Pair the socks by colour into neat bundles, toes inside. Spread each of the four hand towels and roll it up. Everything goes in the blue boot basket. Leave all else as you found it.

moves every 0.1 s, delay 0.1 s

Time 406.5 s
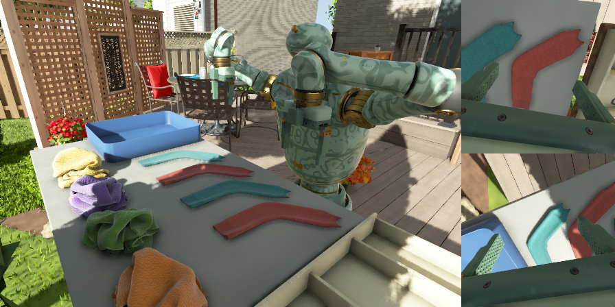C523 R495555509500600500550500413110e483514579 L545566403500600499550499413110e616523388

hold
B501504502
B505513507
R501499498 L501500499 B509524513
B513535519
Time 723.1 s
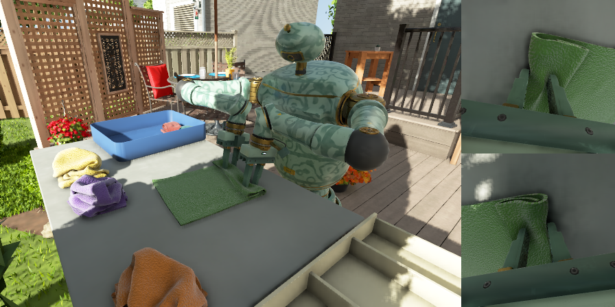C523 R501605464485597480580524555028e457547525 L515606434478597490419476447028e574554382

R497500498498500503500 L496500497498500503500
R497500498499500502493 L497500498498500502493
R496500498499500502500 L497500498498500502500
R496500499499500502493 L498500499499500502494
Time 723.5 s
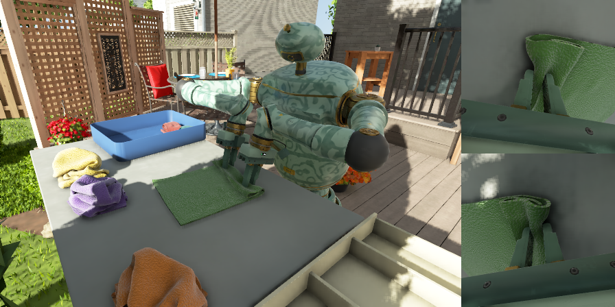C523 R499605463481596477579529554016e457546525 L514606433474596488420471448016e574554382

R497500499 L498499499499500501500
R498500499500501500494 L498500499500500500494
L498500499
hold
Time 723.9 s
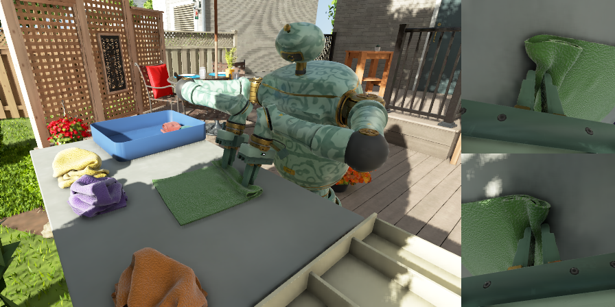C523 R499605463480595477579530554012e457546525 L513606432473595487420470448011e574554382

R499501500
R498501500500500500495
hold
hold
R497490498505500494500 L497490497503500493500
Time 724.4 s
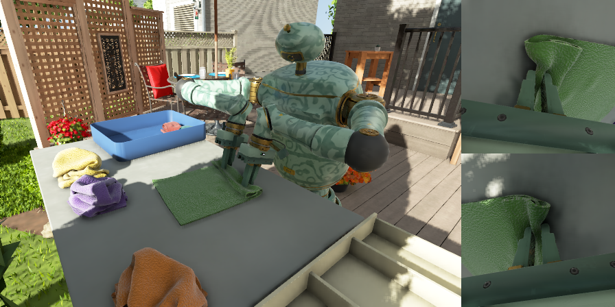C523 R498605463480595477579530554011e457546525 L513605432473595487420470448011e574554382

R494480496509499488500 L494480495507500487500
R491482495508498487500 L491480495508500487500
R489489494506499490500 L490487494507501490500
R488491493506499491500 L489491493506501491500
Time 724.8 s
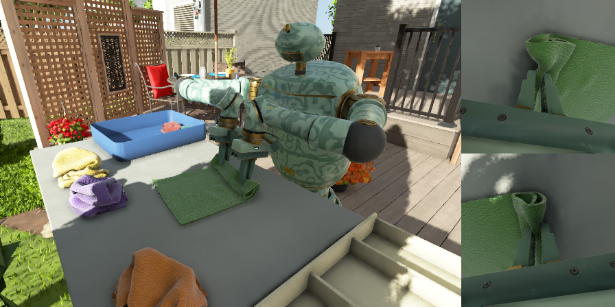C523 R495598461495599487581511557011e456544527 L510599430489599496417488446010e571548383

R489492493506499491504 L489493492506500491500
R489496493506499491500 L488496493506500491500
R489500493506499491500 L488499493506501491500
R488502493506499491500 L489501492506501491500
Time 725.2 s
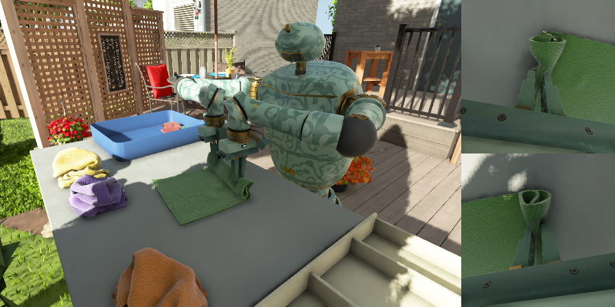C523 R490596458510599497581494559011e457545526 L505597427503600506416506446010e565547386

R488503493505499491500 L489503492506500491500
R488506493506499490500 L488506492506500489500
R488510493508499488500 L488509492507501488500
R493509496508499489500 L493508495507501489500
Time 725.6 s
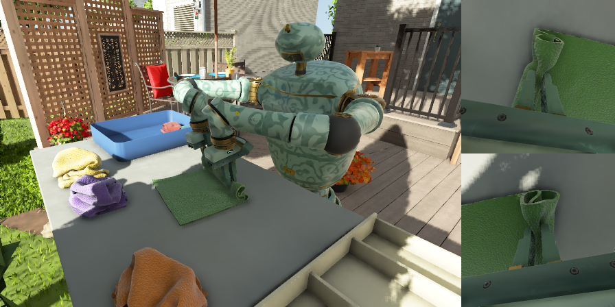C523 R485598454525597506577476559011e458547521 L499599423520597516418525449010e557548392

R498504499506500491510 L498505498505500491510
R499500500503500495505 L499501499503500495505
R497499498501500499513 L497499498501500499516
R496498497 L496498498
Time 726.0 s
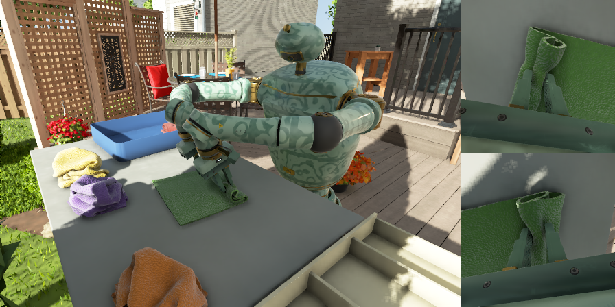C523 R483600453536592514573463557015e459548518 L498601422530593523421538451016e553548395

R496498497500500501519 L496498497499500500519
R496498498 L496498497
R495497498499500501504 L495497497499500501504
R493492496496500505500 L493492496497500505500
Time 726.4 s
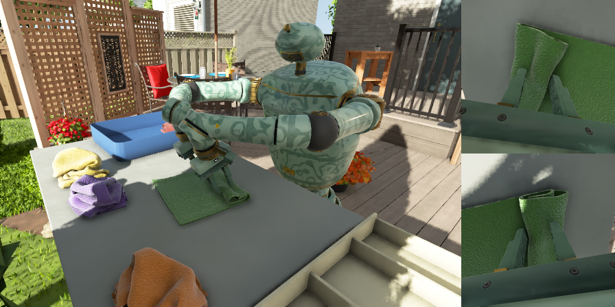C523 R481599452536592514573463557040e460547517 L496600421530593522421537451040e552548397

R493488495494501509500 L493487496494500510500
R500489500493501512500 L500489500492499512500
R507493504492501513503 L507494504492499512500
R510496506492501512500 L511496507492500512500
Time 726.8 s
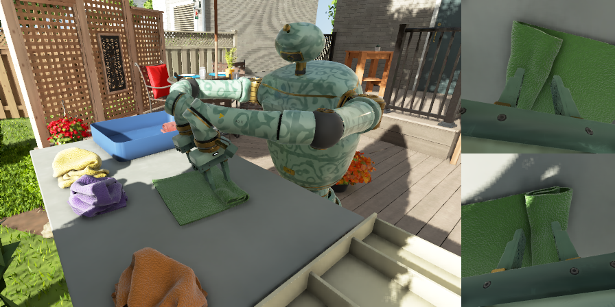C523 R480595451522597505578479559043e458543521 L494596420516598513417521448040e557546392

R510496506492501512500 L511496507492500513504
R511495506492501512500 L511496507493499513500
R511495507492502512500 L511496507493499512500e515503490
R510496507492502512500 L511496507492499511500
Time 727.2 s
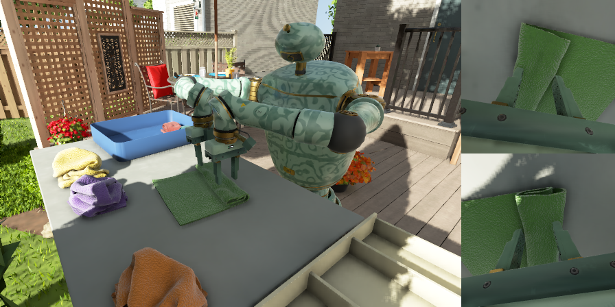C523 R484594454503600492581502558043e457542526 L499595423496600502416498446044e566546386

R509496506493501511503 L509496507493500511500
R506497504496500507500 L506497504496500507500
R503498501
hold
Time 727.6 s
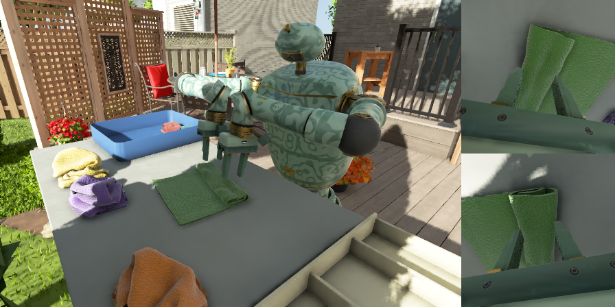C523 R487593456490598483581518556046e457540527 L502593425483598494417482446044e569546384

hold
hold
hold
hold
R504512505497502504503 L501512501497501504503
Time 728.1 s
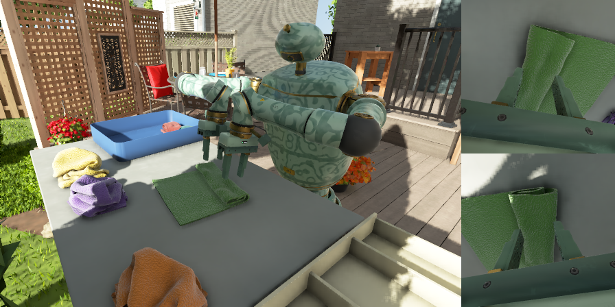C523 R487593456490598484581517557046e457540527 L502594425484598494417483446044e569546384

R508523509495503508500 L502523502494501507500
R507522507 L502521502496501505500
R503516503499501502500 L501515501
R500513501 L500514500
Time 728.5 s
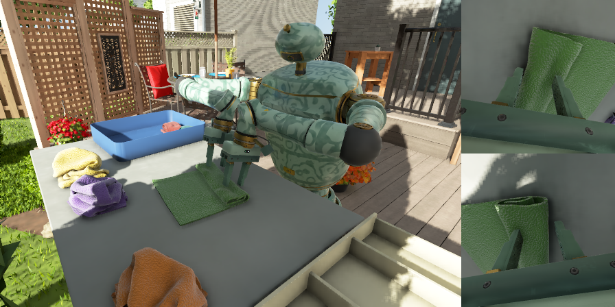C523 R489602458482596480581526553049e456544527 L502602425477597489418474449044e570552383

R500512500500500500491 L500512500500500501495
R499507499499500501500e500501500 L499506499499500502500
R498502499498500503492 L498501498498500503490
R496501498498500504500 L497500498498500504490
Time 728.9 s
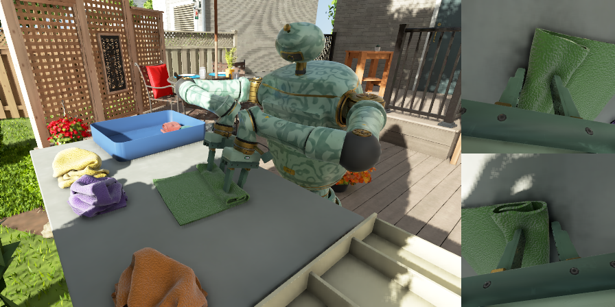C523 R489605458480595478580529552032e456545527 L501605425474596487419471449029e571555383

R496500498498500504492 L496500498498500504495
R496501498498500503500 L496499498498500503500
R497500499498501502494 L497499498498499502492
R496500498499501502500 L497499498498499502500
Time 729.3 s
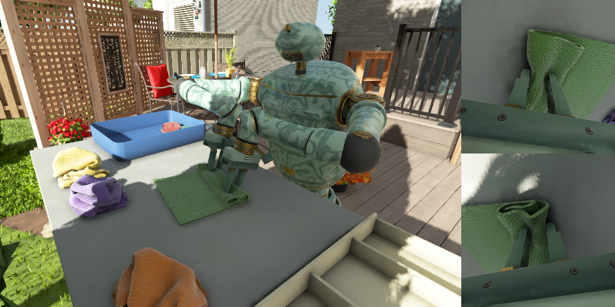C523 R487604457476594475579534551020e456545527 L500605424470594484421466450019e571556383

R496500498499500502492 L497500498499500502494
hold
R498500500500500500494 L499499499500500500494
R498500500
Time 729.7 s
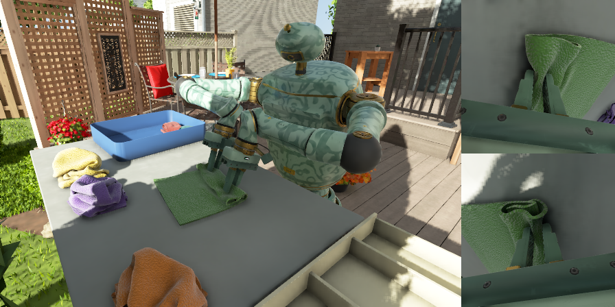C523 R487604456474593474578536551013e456544527 L499605423468593484421464450012e571556383

hold
hold
R495489498505500494496 L496489498504501494497
R492478496509499488504 L493478496508501488505
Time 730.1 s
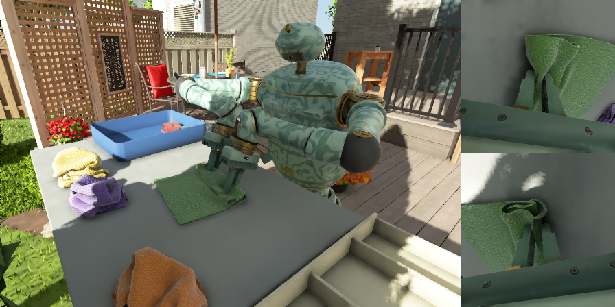C523 R486602456477595477579532552012e456544527 L498603423472595486420468450012e570554383

R491479495508499486500 L492480495509501487500
R491487494506499488500 L491487495507501489500
R491491494506499490500 L490490494506500491500
R490492494506499491500 L490492494506500491500
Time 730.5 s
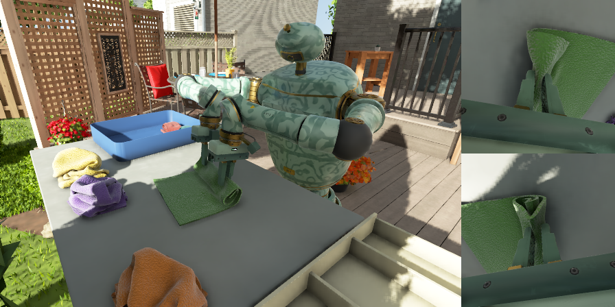C523 R481596453496599488582510556012e457542527 L494597420489599497415489448012e565548387

R490496495506499491500 L491496494506500491500
R491500495506499490500 L491500494506500490500
R491502494506499490500 L490501494506501490500
R490503494506499490500 L490502494506501490500
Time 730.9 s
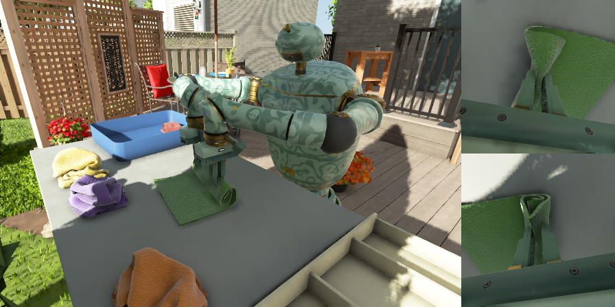C523 R477595450511599497582492557012e458542523 L490596418505600507415508448011e557547392

R490507495507499489500 L490506493507500489500
R490510495507499488500 L490509493507500488500
R493508496507499488500 L493508496507500489500
R498504499506499491510 L497505499506500491510
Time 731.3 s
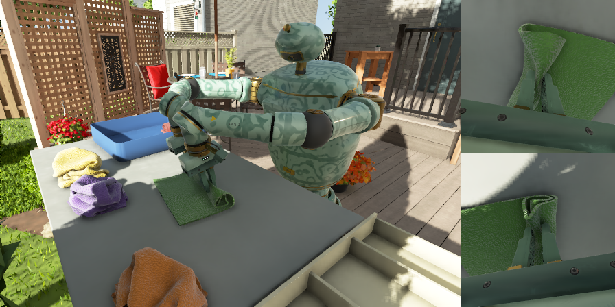C523 R473598448529595508577471557012e460545516 L486599415522596518418528451011e547548402

R500501499503500496507 L499501499503501495507
R497499499501500499507 L498499498500500498507
R496498498 L496498497
R496498497500500500519 L495498497500500500513
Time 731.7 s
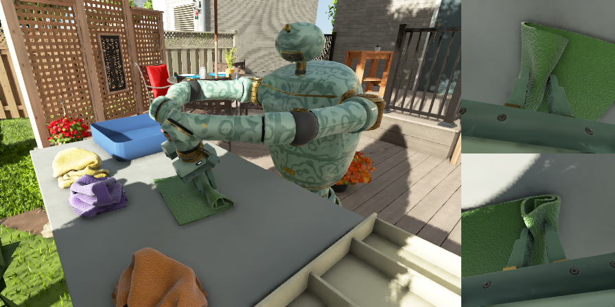C523 R472599447533594512576466556029e462545513 L485600414527594521419534452029e543548408

R496498498 L496498497
R496497498499500501504 L496497498499500501504
R494492496497501506500 L493492497496500505500
R493487495494501510500 L492487496493500510500
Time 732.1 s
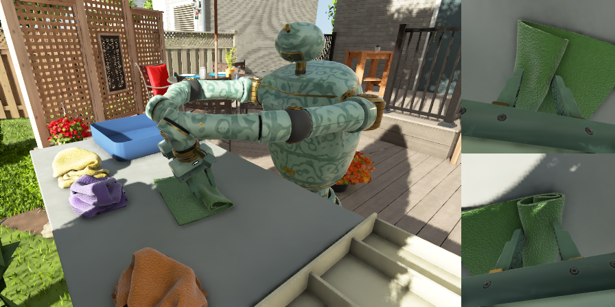C523 R469597446530595510577470556043e462543512 L482598413525595519418531451043e541547410

R498489499492501512500 L499489499492499512500
R505494503492501514500 L507493503492499513500
R508496506492501514500 L510496506492499514500
R509495506492501513500 L510496506492500514500
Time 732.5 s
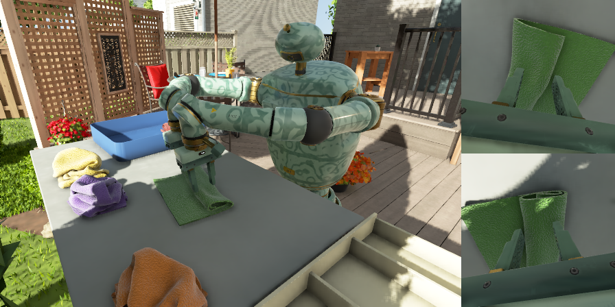C523 R470594446511599497582493557043e459541520 L483595413505600506415507448043e552545396

R509496505492502513500 L509496506492500513500
R509496505491502513500 L509496506492499513503
R509495506492501513500 L510496506492499513500
R508495505493501513500 L509496506493500512500
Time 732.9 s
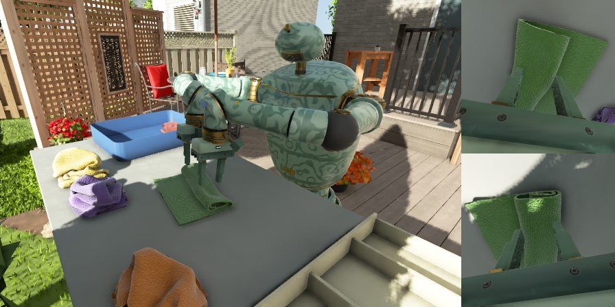C523 R474592449490598484582517555043e457539526 L487593416484598494416483448046e562545388

R506496503495501508500 L506497504496500507500
L502499501499500502500
hold
L500500501500500500500
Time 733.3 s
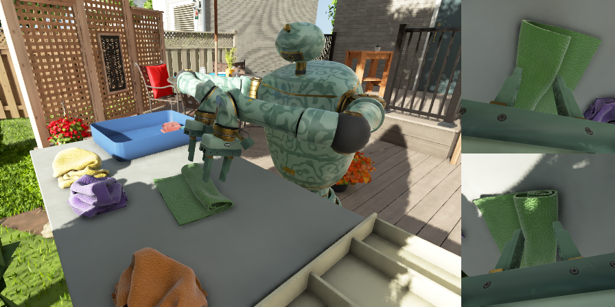C523 R475591449483597480581525553043e457538527 L488593416477597490418476449046e565545387

L501499501
hold
hold
R504514502498499503509 L505513503498500503506
R506527503497499505500 L509525505497500505500
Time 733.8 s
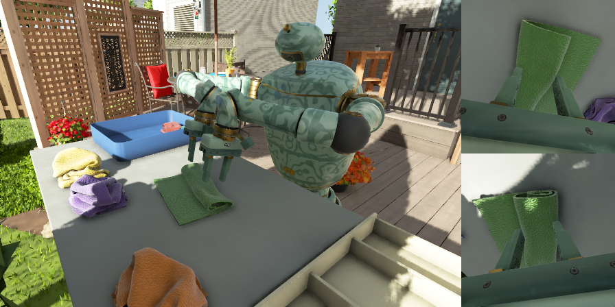C523 R475592449483596480581526553043e457539527 L488593417477597489418475449046e566547386

R505524502498500504500 L507524504498500504500
R502516501 L503517501
R501513501 L501513501
R500512501499500500491 L500511500499500500492
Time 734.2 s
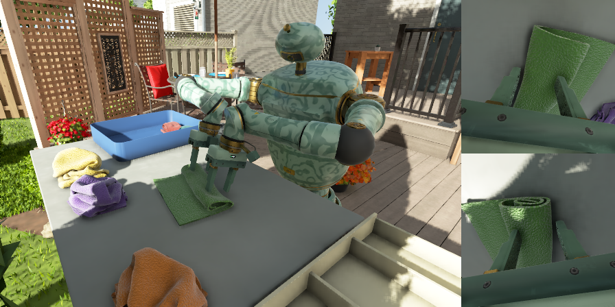C523 R477602450478595478579530553052e456544527 L491603418472595487419470449052e568553385

R499507499498500502500 L499507499499500502500
R497502498498500503492 L497502498498500503491
R495502497498500504500 L496500497498499504500
R495501498498501503492 L496500498498499504492
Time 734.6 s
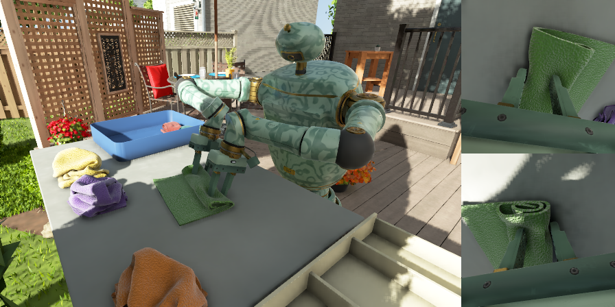C523 R476604450475594475578534552036e456545527 L490605417469594485420466450035e568555385

R495501498498501503500e500496500 L497499498498500503500
R497500498499500503493 L497499497498500502493
R497499498499500502500 L497498497
R496500499499500502492 L497499498499500502494
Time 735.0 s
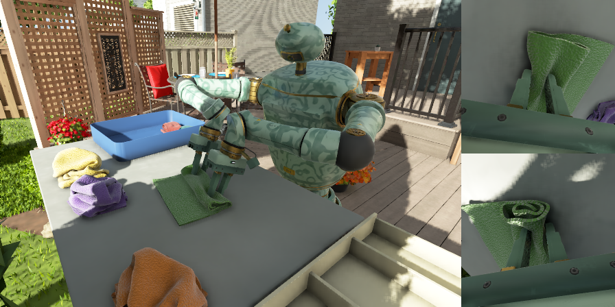C523 R475604449471592473577539550023e456544527 L488605416465592482422461451022e568555385

R497500499 L497499499
R498500499500500500493 L499500499500500500493
L499500499
hold
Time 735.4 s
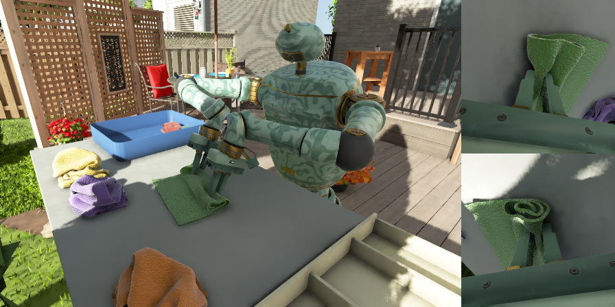C523 R474603448470591472577541550014e456543527 L487604416464592482423460451013e568555385

hold
R495490498504500495500 L497489498503500495500
R491480496508500490500 L493479496506500490507
R489482495507500489500 L491480496506500489500
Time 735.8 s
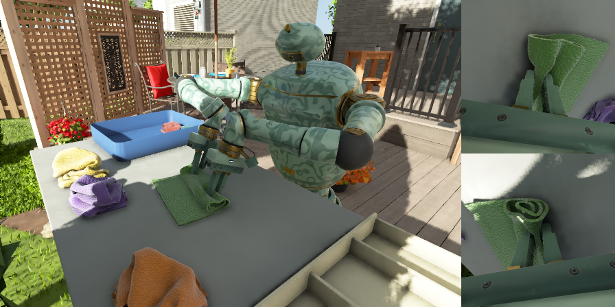C523 R472600447475594476579535551013e457541526 L486601415469594485421465450013e566551386

R489487494505500491500 L491487495505500491500
R489490493504499492500 L491490494505501492500
R488493492505499492500 L490492494505501492500
R484497491507499489500 L486497492507500490500
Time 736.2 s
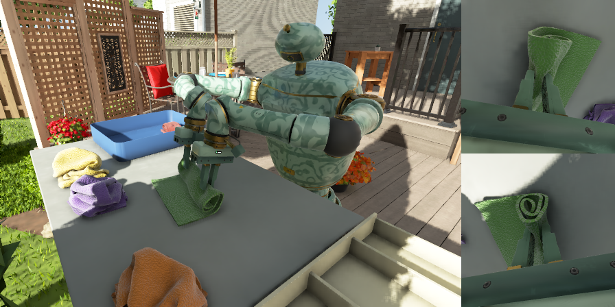C523 R467595444489598484582519554013e458540523 L482596413483598493416482448014e559547391

R480502488509499486500 L482502489508500487500
R481508489508499487500 L483507490508501487500
R486511492507499489500 L487510492507501489500
R492508496506499491500 L494508496505500491500
